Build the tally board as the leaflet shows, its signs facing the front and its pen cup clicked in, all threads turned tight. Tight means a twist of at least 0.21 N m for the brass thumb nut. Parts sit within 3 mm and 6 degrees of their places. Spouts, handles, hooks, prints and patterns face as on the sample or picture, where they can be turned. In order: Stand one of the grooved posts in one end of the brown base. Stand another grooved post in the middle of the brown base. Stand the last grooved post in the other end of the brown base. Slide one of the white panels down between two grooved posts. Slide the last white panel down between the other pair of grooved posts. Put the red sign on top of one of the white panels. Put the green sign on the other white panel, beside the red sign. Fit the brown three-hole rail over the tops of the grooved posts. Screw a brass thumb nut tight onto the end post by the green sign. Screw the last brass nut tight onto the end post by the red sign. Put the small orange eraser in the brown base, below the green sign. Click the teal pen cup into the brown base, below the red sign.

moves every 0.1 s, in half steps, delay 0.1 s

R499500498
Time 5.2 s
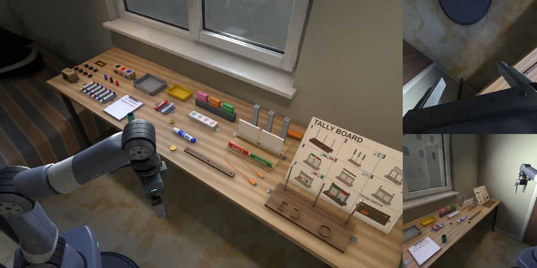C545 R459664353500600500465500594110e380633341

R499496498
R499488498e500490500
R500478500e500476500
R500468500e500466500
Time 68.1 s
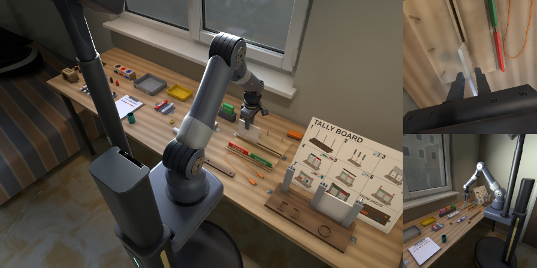C545 R546727486500600500437500422024e514602443

R499508498
hold
hold
hold
R502498499500500500476
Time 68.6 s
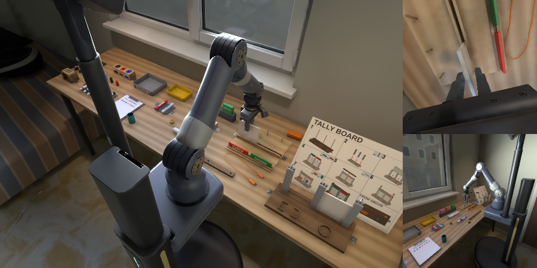C545 R546729486500600500437500422024e514604444

hold
hold
hold
R499498498
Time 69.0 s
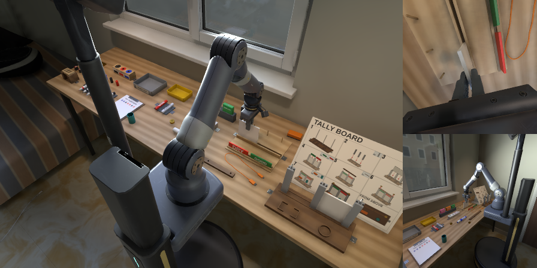C545 R546729486500600500437500422009e514604444

hold
hold
hold
R499484498
R500466497
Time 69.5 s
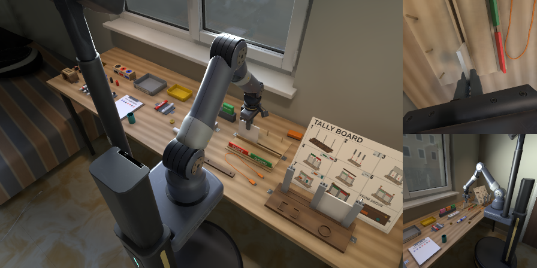C545 R546729486500600500437500422005e514604444

R502442493
R506426485
R514422469
R521424453
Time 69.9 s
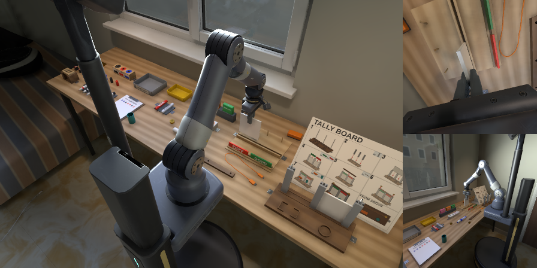C545 R547716484500600500437500422005e511598438

R529424437
R535424422
R542426411
R546428403
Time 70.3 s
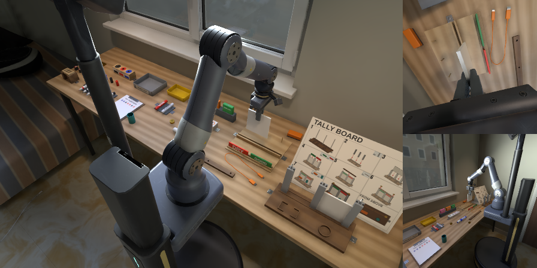C545 R554699470500600500437500422005e507589424

R548434399
R551438396
R553440392
R550444392
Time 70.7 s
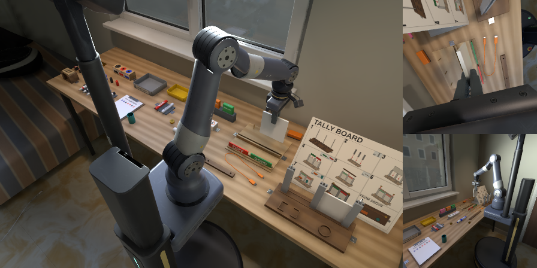C545 R565685448500600501437500422005e503584411

R552450391
R554454391
R553462395
R547474405
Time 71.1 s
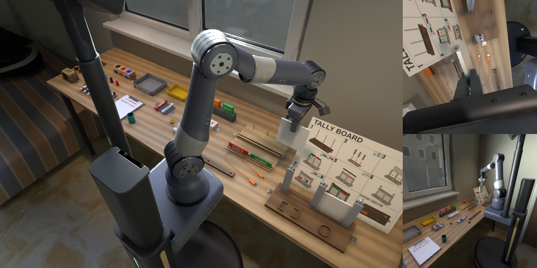C545 R576674424499600501437500422005e501582402

R543488415
R536502426
R529520439
R523534451
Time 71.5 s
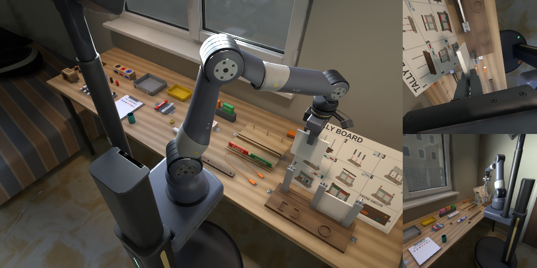C545 R585673407500600501437500422005e506583397

R517542466
R509544483
R504536492
R500522497
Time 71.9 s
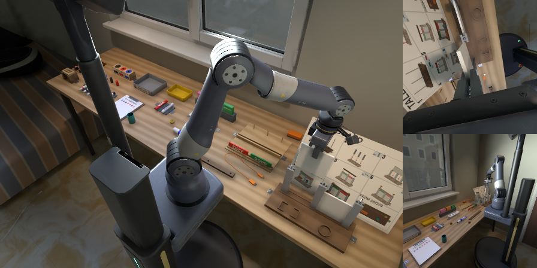C545 R588682400500600500437500422005e512585396

R499510498
hold
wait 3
R498500501
R498500504
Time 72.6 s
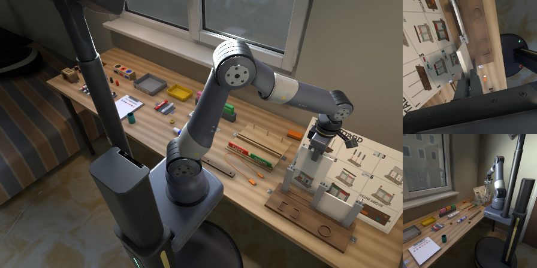C545 R588684400500600500437500422005e513586395

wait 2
R499498498
hold
R499502498
R499506498
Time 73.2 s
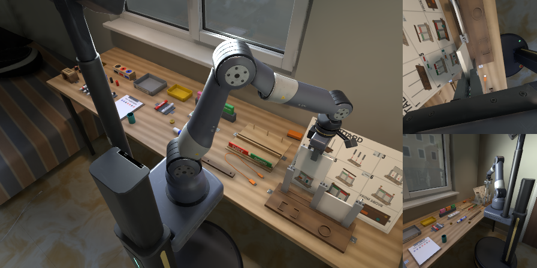C545 R588684401500600500437500422005e513586396

R499508498
R499510498
R499510498
R498510501
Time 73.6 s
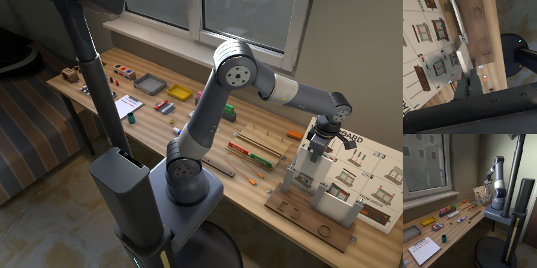C545 R588686400500600500437500422005e514586396

R498510501
hold
R499502498
hold
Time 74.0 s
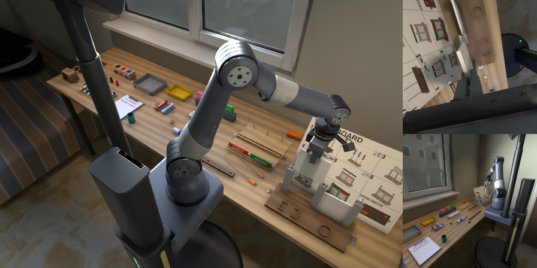C545 R588688400500600500437500422005e515587396

hold
R500510500
R500526500
R498550501
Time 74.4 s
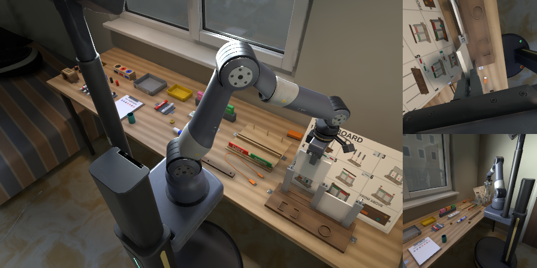C545 R588689400500600500437500422005e515587396

R500570500
R500584500
R500588500
R498584501
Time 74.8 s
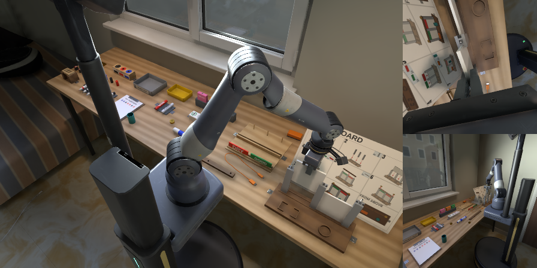C545 R588706400499600500437500422005e523591396

R497578500
R499564498
R500546500
R500530500
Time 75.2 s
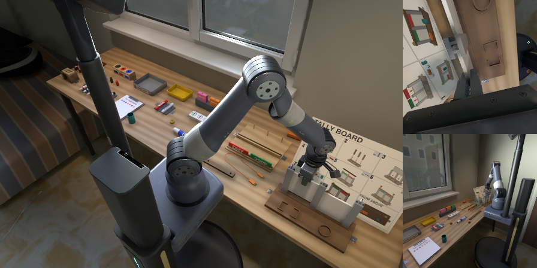C545 R588721400500600500437500422005e532598397

R500520500
hold
R498502501
hold
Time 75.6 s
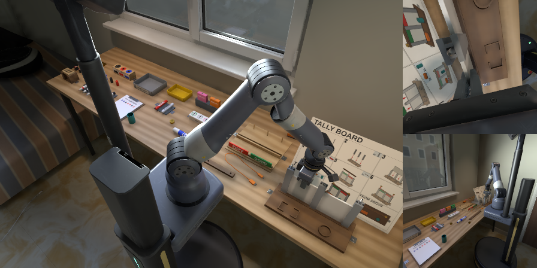C545 R588726400500600500437500422005e536600397

hold
R500498500500500500516
hold
hold
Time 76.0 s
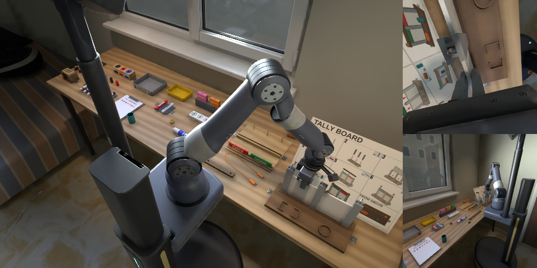C545 R588726400500600500437500422010e536600397

hold
hold
hold
hold
R499484498500500500509
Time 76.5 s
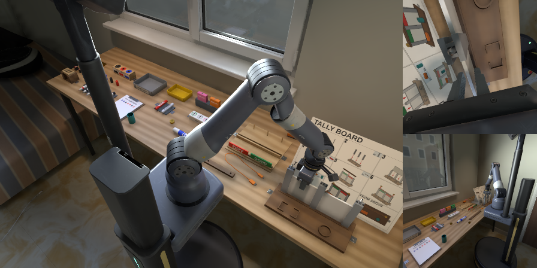C545 R588726400500600500437500422021e536600397

R497466500
R497440500
R495420504
R492414509
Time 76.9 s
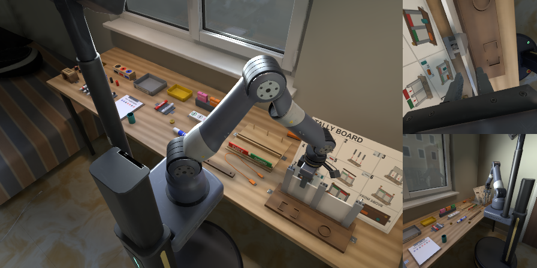C545 R588719400500600500437500422030e531597397

R485422517
R479434524
R472448532
R465464543
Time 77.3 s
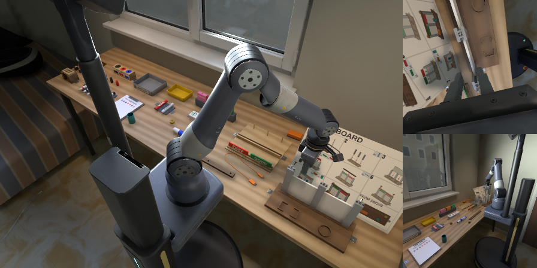C545 R585702404500600500437500422030e520589397

R460480552
R451496561
R445510569
R440524575
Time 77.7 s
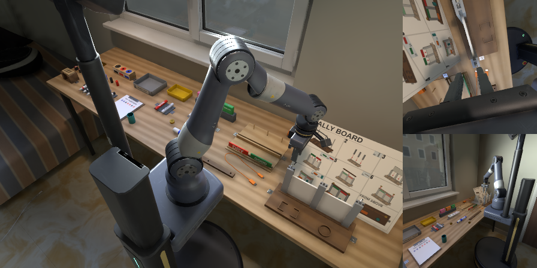C545 R576697415500600500437500422030e511586401

R438536579
R431548587
R429556588
R426562591
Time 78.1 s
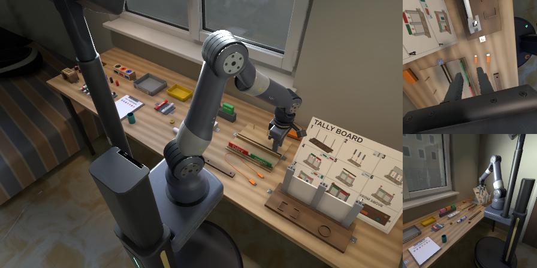C545 R564703430500600499437499422030e508585408

R429560588
R428562590
R431564590
R436564581
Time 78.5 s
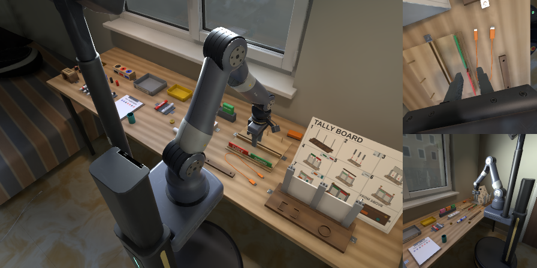C545 R546718452500600499437499422030e510589422

R443562570
R461552551
R478542533
R488532517
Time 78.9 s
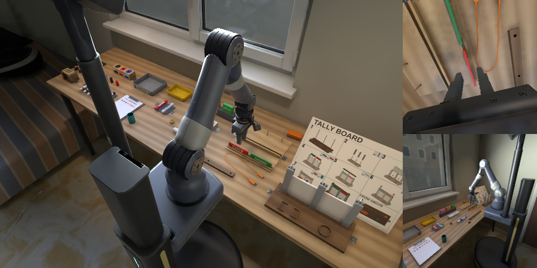C545 R534731467500600499437499422030e510597437

R494522505
R498510501
hold
hold
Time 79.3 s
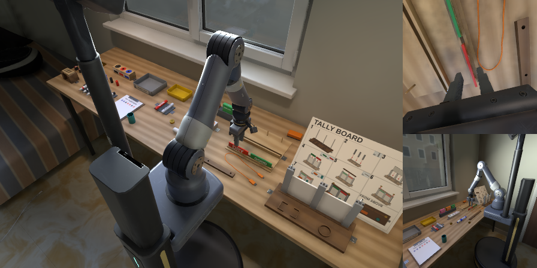C545 R533736470500600499437499422030e512600441

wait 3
R500498497
hold
R500500497
R500500497
hold
R499500498502500499494
